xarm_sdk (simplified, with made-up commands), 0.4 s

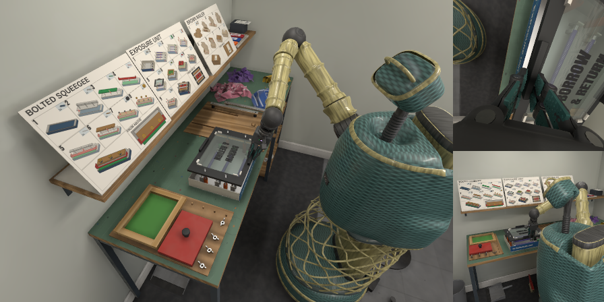R 526 -122 137, 25 -7 -96, 93 -26 26, 16. Camera 602 747 937, 4 -74 -68, -100 -8 2
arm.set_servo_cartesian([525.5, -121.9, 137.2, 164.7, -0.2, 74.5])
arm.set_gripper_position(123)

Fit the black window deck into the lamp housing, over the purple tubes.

arm.set_servo_cartesian([525.4, -121.0, 106.5, 163.5, -0.4, 74.4])
arm.set_gripper_position(0)
